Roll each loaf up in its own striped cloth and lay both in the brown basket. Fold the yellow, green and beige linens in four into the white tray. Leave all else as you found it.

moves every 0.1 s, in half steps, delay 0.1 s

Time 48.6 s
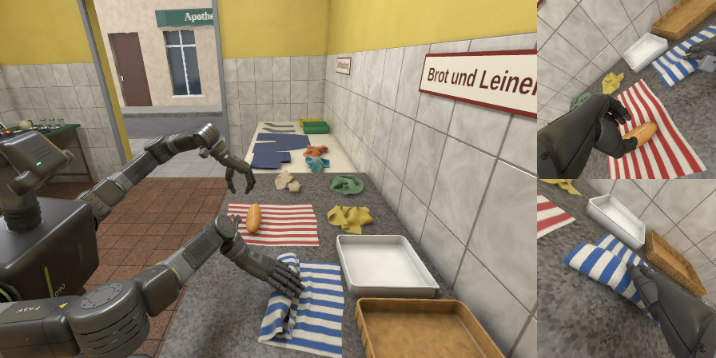C524 R494647388506600499598494483029t555604574i527643597m504653602r482645597l460623585e436592320 L472605460500600500400500505032t515477624i521430625m504430625r487429622l472427610e386580505

hold
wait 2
R496498500
R492498499
R486500498500498500500
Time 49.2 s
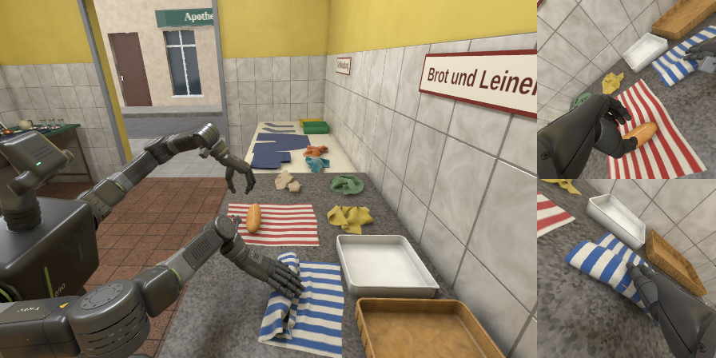C524 R494648388506600499598494483029t555604574i527643597m504653602r482645597l460623585e436592320 L472605460500600500400500505032t515477624i521430625m504430625r487429622l472427610e386580505

R480500498l501499501
R476500499500498500500
R476500501500496500500i500500501
R474500499l500499501
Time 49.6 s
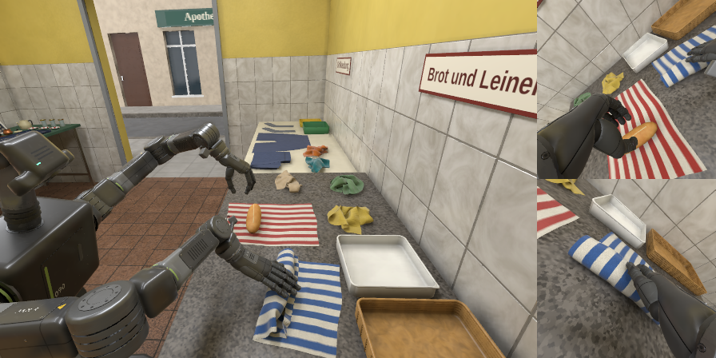C524 R490648389506600499599494484029t555604574i527644596m504653602r482645597l460623585e435591318 L472605460500600500400500505032t515477624i521430625m504430625r487429622l472427610e386580505

R474500499502498502500
R474500499502498502500i500498502
R474502501i500499501
R474502501500496500500i500498502l500499501
